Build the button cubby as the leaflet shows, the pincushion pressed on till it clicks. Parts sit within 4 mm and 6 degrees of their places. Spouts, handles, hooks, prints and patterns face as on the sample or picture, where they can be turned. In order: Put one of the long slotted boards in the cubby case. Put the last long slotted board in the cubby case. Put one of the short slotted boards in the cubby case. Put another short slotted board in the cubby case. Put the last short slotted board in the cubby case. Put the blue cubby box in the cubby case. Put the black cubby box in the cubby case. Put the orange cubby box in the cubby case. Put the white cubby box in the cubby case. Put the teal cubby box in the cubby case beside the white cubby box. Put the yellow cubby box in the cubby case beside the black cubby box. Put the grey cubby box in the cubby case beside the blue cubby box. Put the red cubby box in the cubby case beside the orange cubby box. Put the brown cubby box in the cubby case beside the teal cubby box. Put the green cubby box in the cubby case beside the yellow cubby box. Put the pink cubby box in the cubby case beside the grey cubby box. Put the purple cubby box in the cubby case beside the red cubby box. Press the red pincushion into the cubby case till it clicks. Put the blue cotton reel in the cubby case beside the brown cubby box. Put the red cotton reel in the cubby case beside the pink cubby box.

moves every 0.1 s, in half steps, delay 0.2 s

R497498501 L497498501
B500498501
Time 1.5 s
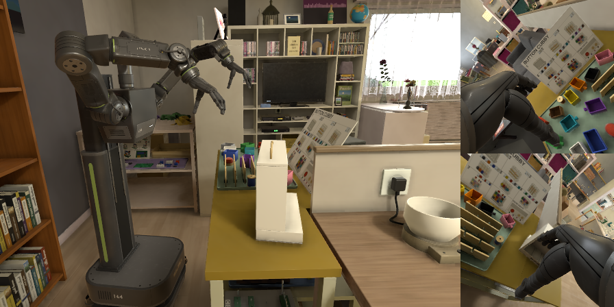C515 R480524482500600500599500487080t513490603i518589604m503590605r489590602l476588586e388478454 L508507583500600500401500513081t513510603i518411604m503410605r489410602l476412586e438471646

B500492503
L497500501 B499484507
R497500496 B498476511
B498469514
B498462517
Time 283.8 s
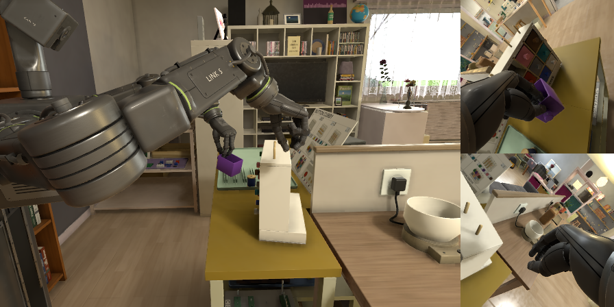C515 R531531387514599504595486527006t512530605i520548605m505548605r492534556l483533550e463513318 L494555458500600501420500560000t513465604i520454605m505454605r492464547l482465543e419504523

L542476452487444470500
L533484468491454479500
L524490481495466488500
L513496493498482495500
hold
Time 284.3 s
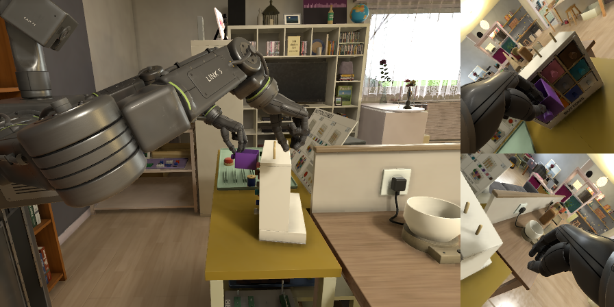C515 R531531387514599504595486527006t512530605i520548605m505548605r492534556l483533550e463513318 L504550447520598495404521521000t513465604i520454605m505454605r492464547l482465543e426498514

hold
hold
hold
hold
hold
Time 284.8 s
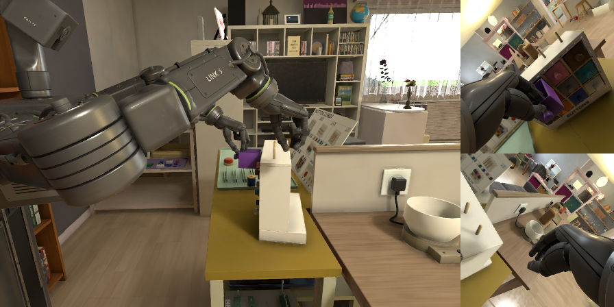C515 R531531387514599504595486527006t512530605i520548605m505548605r492534556l483533550e463513318 L505550446522597496404522516000t513465604i520454605m505454605r492464547l482465543e428498511

L495498504
hold
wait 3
L502502501499500497500
L504504500499502497500
L509504500500502496500
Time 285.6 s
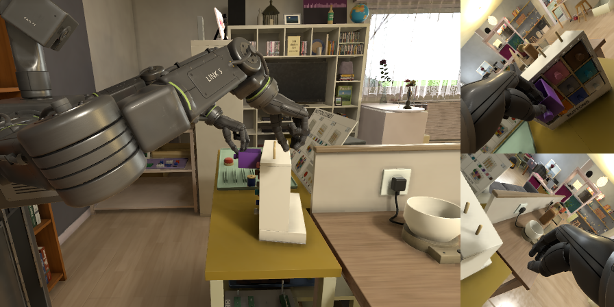C515 R531531387514599504595486527006t512530605i520548605m505548605r492534556l483533550e463513318 L505550447522597496404522516000t513465604i520454605m505454605r492464547l482465543e427498512

L513502498499502497500e506502492
L513500498499502497500e507500490
L510498499
L506498501
hold
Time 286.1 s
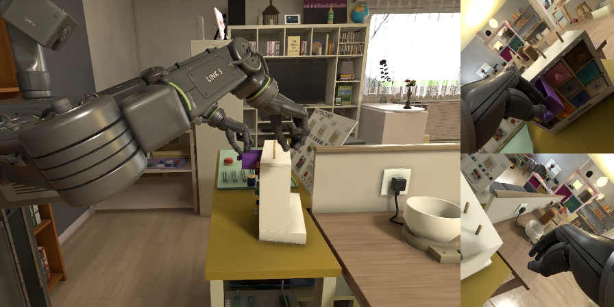C515 R531531387514599504595486527006t512530605i520548605m505548605r492534556l483533550e463513318 L508551446524597496405524517000t513465604i520454605m505454605r492464547l482465543e428499511

hold
hold
L503498499499500497500
L513500498497500494500
L527500496496500482500
L537500495495498472500
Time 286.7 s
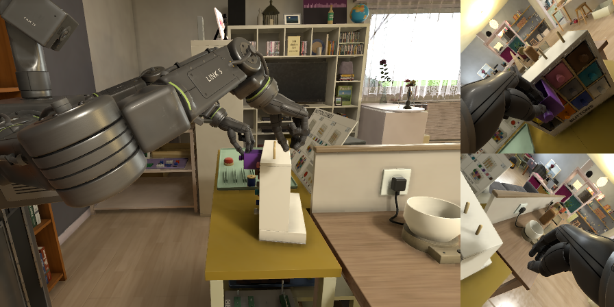C515 R531531387514599504595486527006t512530605i520548605m505548605r492534556l483533550e463513318 L510551446525597495405525517000t513465604i520454605m505454605r492464547l482465543e429499510

L534500496496498466500
L522500496496500466500t500492497i499505498m500504498
L510498499496498469500t500497499i500502499m500501499
L502494501495496472500t500501500i500499500m500499500
L497490501494496474500t500502500i500499500m500499500
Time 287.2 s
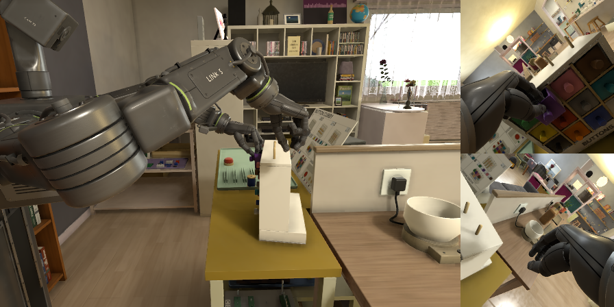C515 R531531387514599504595486527006t512530605i520548605m505548605r492534556l483533550e463513318 L517551445546589492413547515000t513465604i520454606m506453605r492464547l482465543e431508512

L496490503495498475500t500502500i499498500m500499500e499534511
L496488500497500480500e497522510
L495486502499500486500e496508507
L487486502m500500499
L478492504r500500501l500500501
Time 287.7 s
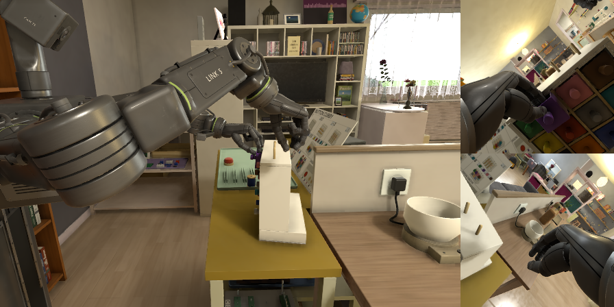C515 R531531387514599504595486527006t512530605i520548605m505548605r492534556l483533550e463513318 L518549445559580491421560512005t513468604i520451606m505452606r492464547l482465543e431514514

L465500506499500502500t500501500r500502503l501502502
L454508505500500504500r500501505l500502504
L453522507501500510500t500502501m500500501r500501503l500501503
L463534505503500515500r500500502l500500502
L485538503504500518500t500501500r500500502l500500501
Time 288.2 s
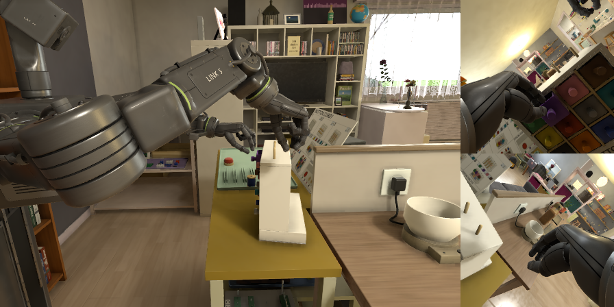C515 R531531387514599504595486527006t512530605i520548605m505548605r492534556l483533550e463513318 L510549446559580490421560512005t513469604i519451606m505451605r492466551l482467546e428514517

L507532499502500517500l500500501e513494484
L527520496502500513500l500500501e519492476
L534508496501500507500r500500502l500500501e520494475
L528502495r500500503l501500503e515494481
L519498499e508496489
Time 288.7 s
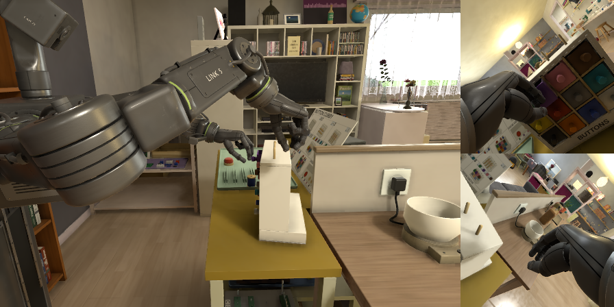C515 R531531387514599504595486527006t512530605i520548605m505548605r492534556l483533550e463513318 L511555446550586492415551513006t513470604i519451606m505452606r492466553l482467548e429513516

L507498499m500499500l500500501e506502492
hold
hold
hold
L487498502t500506501i500494500m500495500l501500500
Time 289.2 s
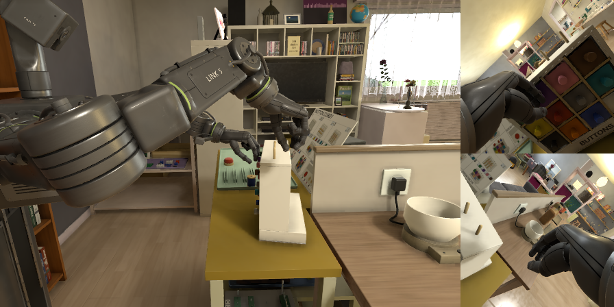C515 R531530387514599504595486527006t512530605i520548605m505548605r492534556l483533550e463513318 L515556445550586492415550513006t513470604i519451606m505451606r492466556l482467550e431513513

L476496507t500512501i500489500m500489500
L463498523499498502500t500516500i500484500m500484500
L456502544500494504500t500518500i500482500m500482500
L460512574497490510500t500516500i500485500m500485500e456498544
L468522598498486512500e445498552
L478530617497482514500e440500552
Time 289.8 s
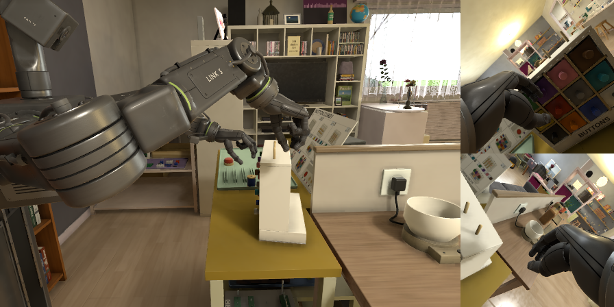C515 R531531387514599504595486527006t512530605i520548605m505548605r492534556l483533550e463513318 L510556448549587493414550512036t513485605i520436606m506436606r492466556l483467550e428513517

L482532627498480517500e440504547
L484534627498478517500e443504542
L484534627498478517500e442504539
L484532627498478517500e445504534
L485532630498478517500e451506528
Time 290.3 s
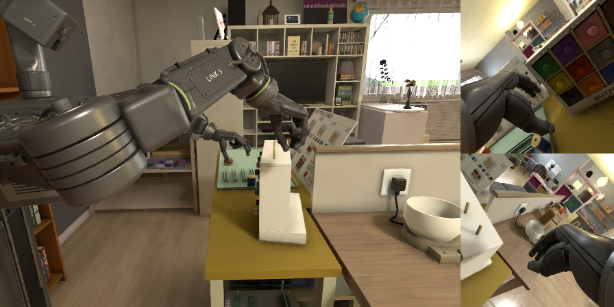C515 R531530387514599504595486527006t512530605i520548605m505548605r492534556l483533550e463513318 L504563476539592497408539498056t513496605i520427606m506427606r492466556l483467550e412513531

L485532630498478517500e456500522
L485534628496480516500e460502519
L485534628496480516500e467500514
L485534628498478517500
L485534628499478515500
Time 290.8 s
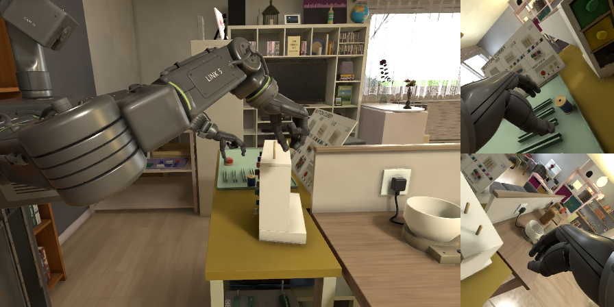C515 R531530387514599504595486527006t512530605i520548605m505548605r492534556l483533550e463513318 L501570502528596500405528483056t513496605i520427606m506427606r492466556l483467550e403514535

L484534627499478515500
L484534627499478515500
L485532628498480517500
L485532628498480517500
L486532627498480517500
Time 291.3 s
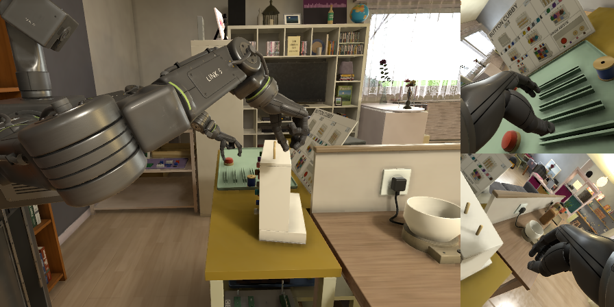C515 R531530387514599504595486527006t512530605i520548605m505548605r492534556l483533550e463513318 L498579534515599501407514466057t513496605i520427606m506427606r492466556l483467550e398516538

L486532624499478515500
L486530615500480513500
L487524591501484512500
L492516562501490507500
L495508534500494504500
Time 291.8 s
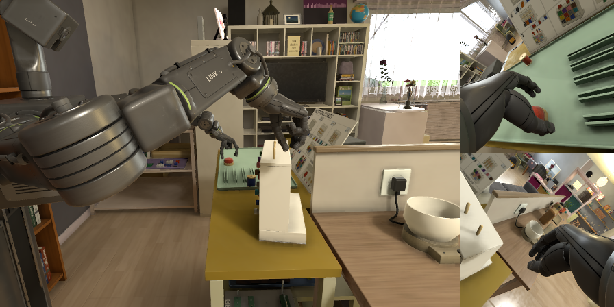C515 R531530387514599504595486527006t512530605i520548605m505548605r492534556l483533550e463513318 L495586559504600500412503453056t513496605i520427606m506427606r492466556l483467550e402520537

hold
hold
hold
hold
hold
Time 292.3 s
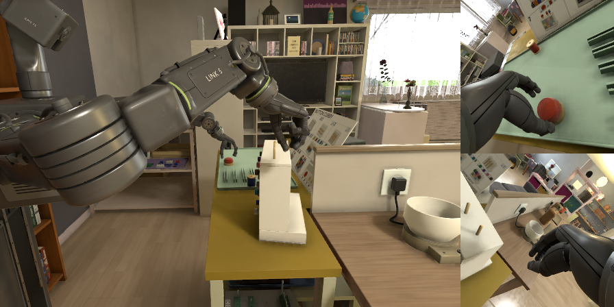C515 R531530387514599504595486527006t512530605i520548605m505548605r492534556l483533550e463513318 L494588568500600499414499449057t513496605i520427606m506427606r492466556l483467550e405523536

L499498497
L500498496
hold
hold
hold
L496504498
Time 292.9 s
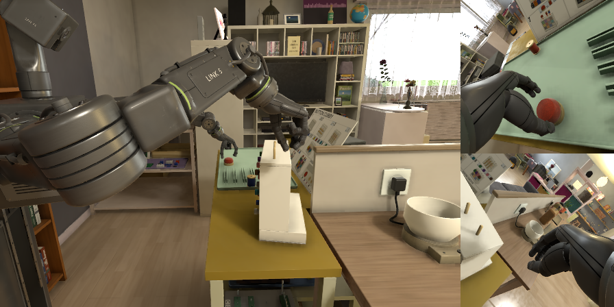C515 R531530387514599504595486527006t512530605i520548605m505548605r492534556l483533550e463513318 L495588567500600500414500449057t513496605i520427606m506427606r492466556l483467550e405523535

L495514497
L494526499
L496534500503498499500
L496532498
L498526499
L496514498500500500500
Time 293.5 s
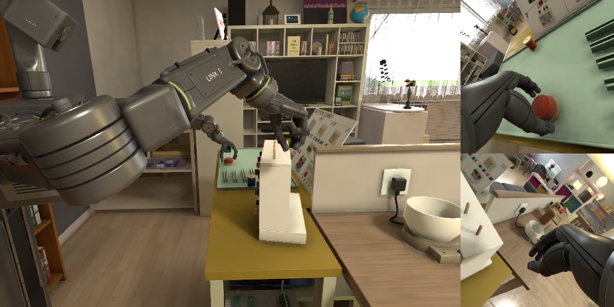C515 R531530387514599504595486527006t512530605i520548605m505548605r492534556l483533550e463513318 L494594567500600500414500448056t513496605i520427606m506427606r492466556l483467550e406525535

L498504499
hold
Li500501500m500503500
Lt500498500i500504500m500505500
hold
Lm500505500
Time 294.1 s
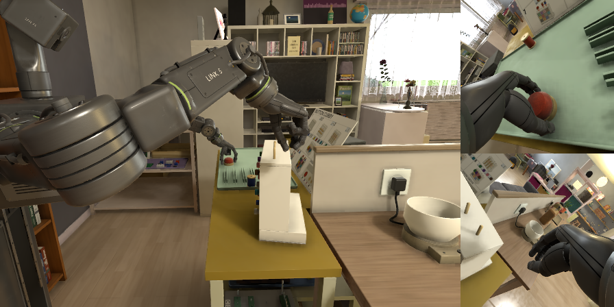C515 R531530387514599504595486527006t512530605i520548605m505548605r492534556l483533550e463513318 L494596567500600500414500448056t513496605i520427606m506428606r492466556l483467550e406526535

Lt500498500i500504500m500506500
Li500504500
Lt500498500i500504500m500506500
Lt500498500i500505500m500506500
Lt500502500i500505500m500501500
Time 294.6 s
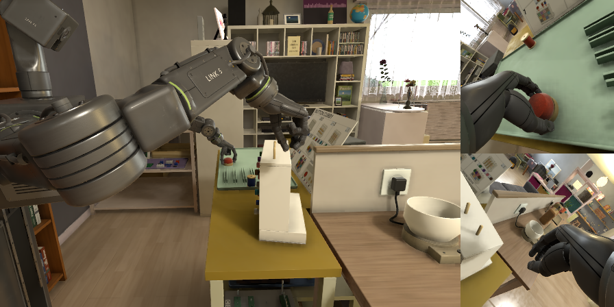C515 R531530387514599504595486527006t512530605i520548605m505548605r492534556l483533550e463513318 L494596567500600500414500448047t513493605i519433606m506435606r492466556l483467550e406526535

Li500506499m500500499
Li500506499
Lt500502500i500506500
Lt500498500i500501500m500502500
Lt500490500i500502500m500505499r500500498l500500499
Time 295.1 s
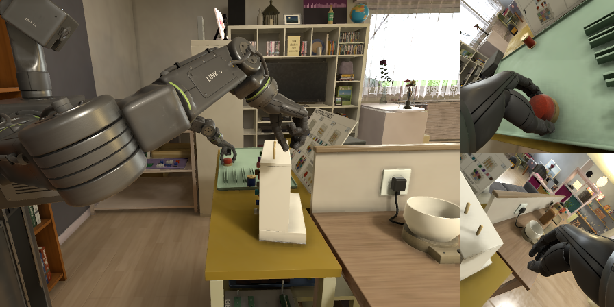C515 R531530387514599504595486527006t512530605i520548605m505548605r492534556l483533550e463513318 L494596567500600500414500448045t513496605i520439605m506437605r492466556l483467550e406526535

Lt501483499i500504498m500508498l500500498
Li499506498r500500497
Lt501485499i499509498m499509498l500500498
Lr500500498l500500498
Lr499500498
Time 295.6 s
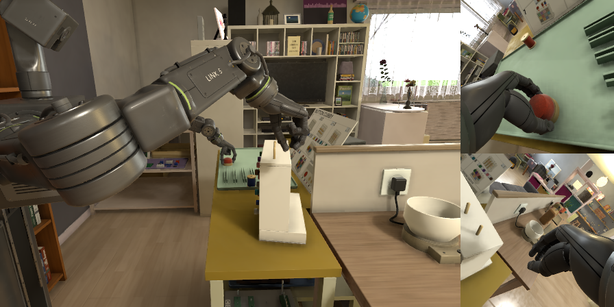C515 R531530387514599504595486527006t512530605i520548605m505548605r492534556l483533550e463513318 L494596567500600500414500448041t513493605i520440605m506439605r492466554l482467548e406526535

L496488498r499500498l500500498
L497476496
L500452484r500500498l500499498e495470502
L500432466t500490499i499506499m501504499r500499498
L503418440t500489499m501505499l500499498
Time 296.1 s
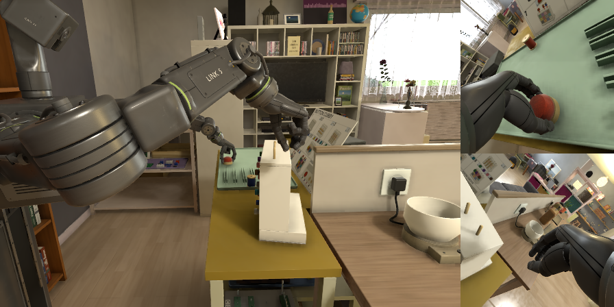C515 R531530387514599504595486527006t512530605i520548605m505548605r492534556l483533550e463513318 L494593567500600500414500448040t513493605i520441605m505441605r491466551l482467545e406525535

L504412416t500487499i499507499r500499498
L507410402t501485499i499508498m500506498r500499498l500499499
L509410394m500507498
L511414390t501485499e507450488
L515418388r500499499
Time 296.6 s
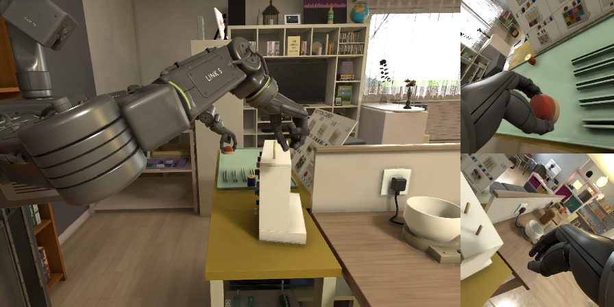C515 R531530387514599504595486527006t512530605i520548605m505548605r492534556l483533550e463513318 L495576552500600501414501448040t513493605i520441605m505440605r491465548l482465543e401515536

L519422385
L525426382
L528430381e545456463
L530432380e551454455
L533436379e557458449
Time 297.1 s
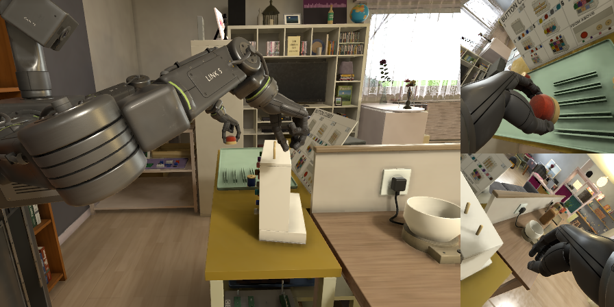C515 R531530387514599504595486527006t512530605i520548605m505548605r492534556l483533550e463513318 L500558527500600501415501448040t513493605i520441605m505441605r492464547l482465543e405505533

L538442379e563464441
L544448380e567468434
L547454380e570472424
L549458379e571478418
L552462378e571486411
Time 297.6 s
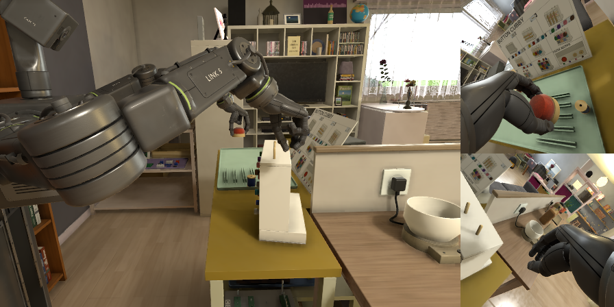C515 R531530387514599504595486527006t512530605i520548605m505548605r492534556l483533550e463513318 L508545500500600501414500448040t513493605i520441605m505441605r492464547l482465543e417496521

L556466378t502484499e569488401
L560474380e566488386
L562478381e563496375
L563482384
L560488393
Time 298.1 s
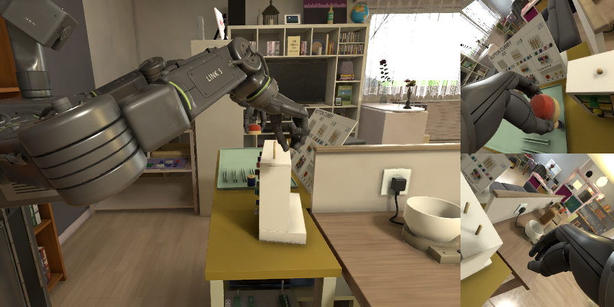C515 R531531387514599504595486527006t512530605i520548605m505548605r492534556l483533550e463513318 L521538473499600500414500448040t513493605i520441605m505441605r492464547l482465543e432491500

L551496409e548552394
L533506438e535550426
L518512467e521540457
L506510489
Lt501490500i499506499m500505499
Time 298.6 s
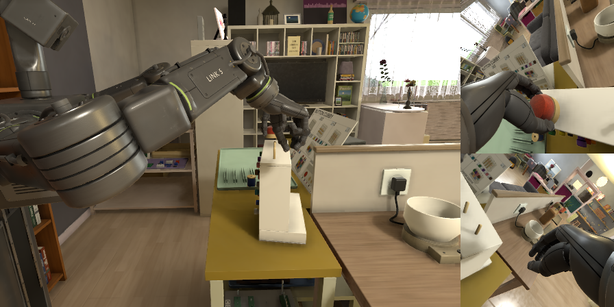C515 R531531387514599504595486527006t512530605i520548605m505548605r492534556l483533550e463513318 L533537452499600501414500448040t513493605i520441605m505441605r492464547l482465543e444499474

hold
Lm500505498
hold
hold
hold
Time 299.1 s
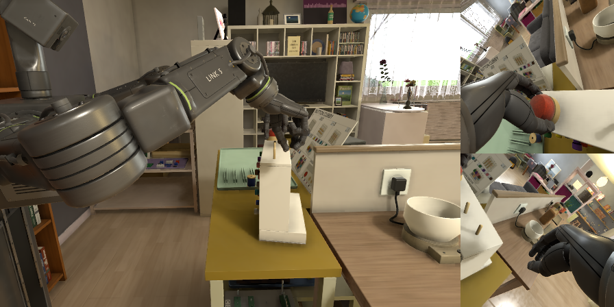C515 R531531387514599504595486527006t512530605i520548605m505548605r492534556l483533550e463513318 L533538452500600501414500448041t514494605i520441605m505441605r492464547l482465543e444500473

hold
L494500503
hold
L495498504
hold
L496498503
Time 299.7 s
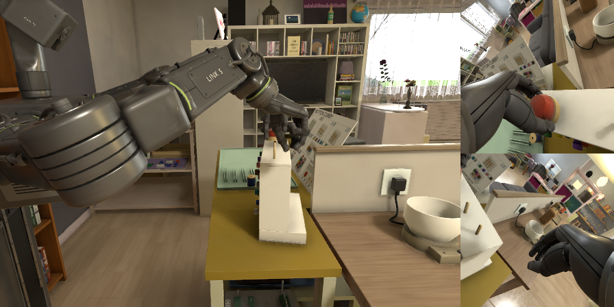C515 R531531387514599504595486527006t512530605i520548605m505548605r492534556l483533550e463513318 L533538452500600501414500448041t514494605i520441605m505441605r492464547l482465543e444500474

hold
L496500503499500502500
L497500501496500507500
L500500500492500514500
L500502500491500516500
L499508502492500514500t500489500m500504499
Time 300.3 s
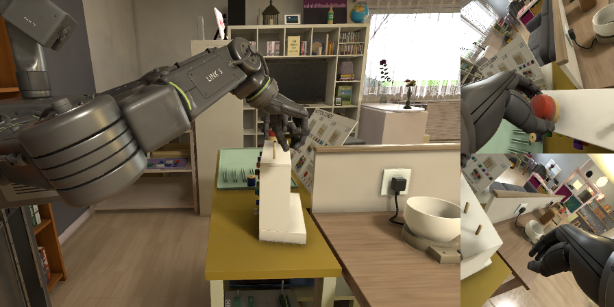C515 R531530387514599504595486527006t512530605i520548605m505548605r492534556l483533550e463513318 L533538452496600499414496448041t514494605i520441605m505441605r492464547l482465543e445501472

L496510503495500509500
L495512502t500488499i498507498
L495512502t500486499m500505498
L495498502t500485499i498508498m500506498
hold
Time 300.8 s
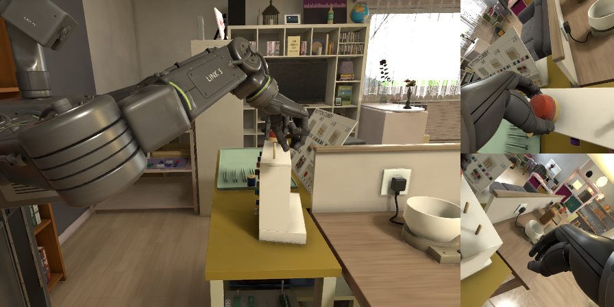C515 R531530387514599504595486527006t512530605i520548605m505548605r492534556l483533550e463513318 L533539452489599495415488449040t513494605i520441605m505441605r492464547l482465543e446504466

hold
Lt501485499
hold
hold
L494496503497500501500t501489500i500506499m500504499
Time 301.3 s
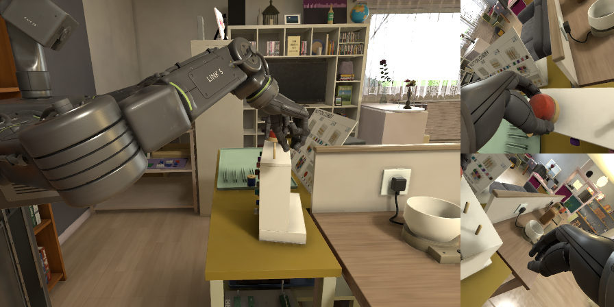C515 R531531387514599504595486527006t512530605i520548605m505548605r492534556l483533550e463513318 L533539452489599495415488449040t513494605i519441605m505441605r492464547l482465543e446504466

L493496505495500502500
L493498505492500502500
L493504505
L494508503
L495512502t501487499i499508498m500506498
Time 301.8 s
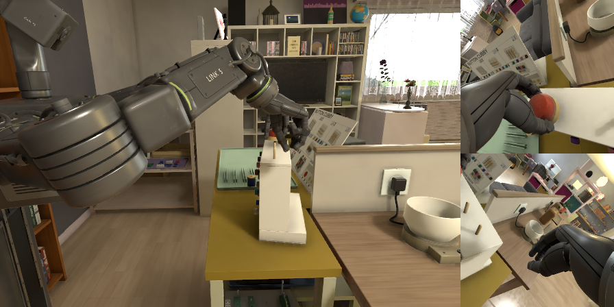C515 R531531387514599504595486527006t512530605i520548605m505548605r492534556l483533550e463513318 L533539452488599492415486449041t513494605i520441605m505440605r492464547l482465543e446504466

L495512502t501484499i498509498m500507498
L495498502
Lm500506499
hold
hold
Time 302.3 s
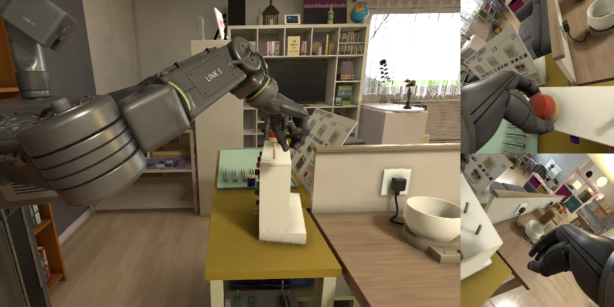C515 R531530387514599504595486527006t512530605i520548605m505548605r492534556l483533550e463513318 L533540452488599491415485449040t513493605i519441605m505441605r492464547l482465543e446505468

hold
hold
Lt501490499i499507498m500504498
L496502500
L496504500
L493506501t501489500i500506499
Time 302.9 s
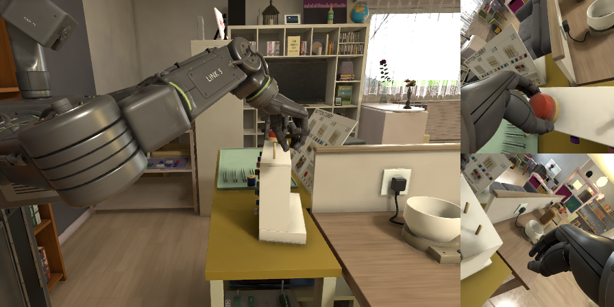C515 R531531387514599504595486527006t512530605i520548605m505548605r492534556l483533550e463513318 L533540452488599491415485449040t513494605i519441605m505441605r492464547l482465543e446505467

L493508501
hold
Lt501486499i499508498m500505499
Lt501485499i499509498
L497500501t501484499
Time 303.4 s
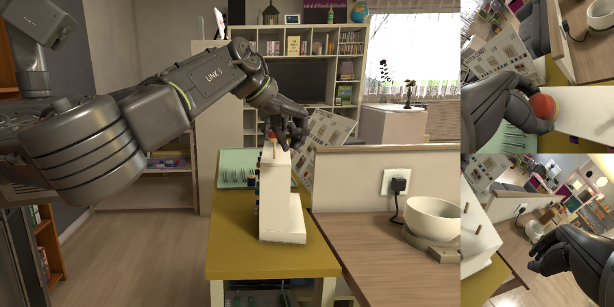C515 R531530387514599504595486527006t512530605i520548605m505548605r492534556l483533550e463513318 L533540452488599491415485449040t513494605i520441605m505441604r492464547l482465543e446505468

L495500502m500505499
hold
L495498502
L495500504
L494502503
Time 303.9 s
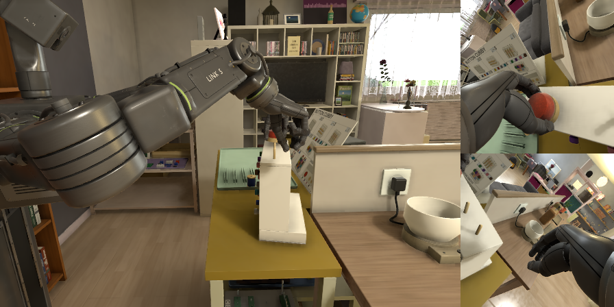C515 R531531387514599504595486527006t512530605i520548605m505548605r492534556l483533550e463513318 L533540452488599491415485449040t513493605i520441605m505441605r492464547l482465543e446505468

L495504502t501490500i499507499m501504500
L495504502t501489499m501504499
L494504503t501487499i498509498m500505499
L495504502t501485499
L496502503m500506498
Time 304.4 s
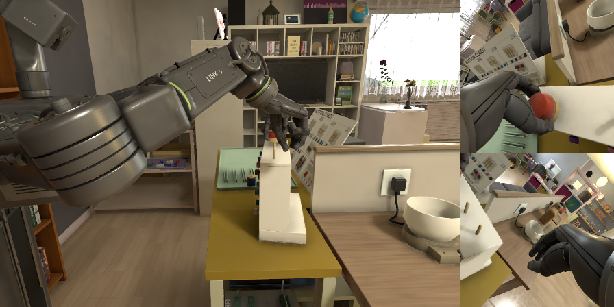C515 R531530387514599504595486527006t512530605i520548605m505548605r492534556l483533550e463513318 L533540452488599491415485449040t513493604i520440605m506441605r492464547l482465543e446505468

L500500500t501485499i499510498
L499502502
L497500501i499509498m500505499
L495498497
L495500497
